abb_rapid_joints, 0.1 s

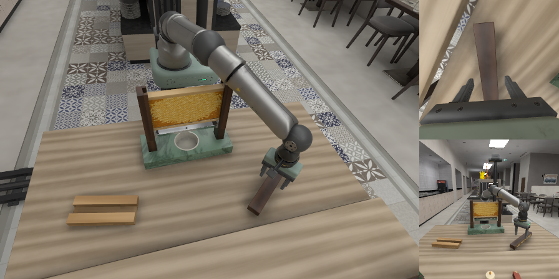R joints -6 70 36 51 -37 68 86, 699 241 73, 0 0 -100, -77 -63 0, 70. Torso joints 515. Camera 1010 -120 747, -60 21 -77, 24 97 8
MoveAbsJ [-5.8,70.4,36.3,50.7,-37.0,67.9,86.2], vmax, fine, tool0;
g_MoveTo 70.0;
Set_torso [514.7];

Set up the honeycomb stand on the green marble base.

MoveAbsJ [-7.0,71.0,35.4,53.5,-37.2,64.7,88.7], vmax, fine, tool0;
